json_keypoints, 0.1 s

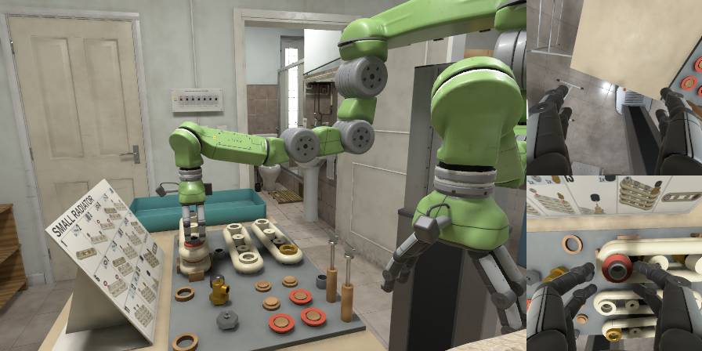R 560 -351 133, 0 0 -100, -35 -94 0, 55, tips 18 -36 146, 18 35 146, -18 35 146, -18 -35 147. L 461 252 210, 0 0 -100, 0 -100 0, 126, tips 18 74 147, 18 -74 147, -18 -74 147, -18 74 147. Base. Camera 849 405 458, -55 -81 -21, -82 57 -2
{"right": {"points": [559.3, -351.4, 253.0, 572.8, -316.2, 133.1, 546.7, -386.4, 132.9], "thumb": [18.5, -35.5, 146.0], "index": [18.4, 35.3, 146.5], "middle": [-18.4, 35.3, 146.4], "ring": [-18.4, -35.3, 146.6]}, "left": {"points": [460.9, 251.4, 330.3, 460.6, 178.6, 210.2, 460.8, 324.7, 210.4], "thumb": [18.4, 74.0, 146.6], "index": [18.4, -74.1, 146.5], "middle": [-18.4, -74.1, 146.5], "ring": [-18.4, 74.1, 146.5]}, "base": [0.0, 0.0, 0.000]}

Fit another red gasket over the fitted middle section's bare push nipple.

{"right": {"points": [551.4, -302.7, 264.7, 564.5, -267.1, 144.7, 538.3, -337.9, 144.6], "thumb": [18.5, -35.4, 146.1], "index": [18.4, 35.6, 146.5], "middle": [-18.4, 35.8, 146.5], "ring": [-18.4, -35.3, 146.7]}, "left": {"points": [460.5, 251.9, 330.3, 460.4, 178.9, 210.2, 460.6, 325.0, 210.4]}, "base": [-0.2, -0.2, 0.000]}
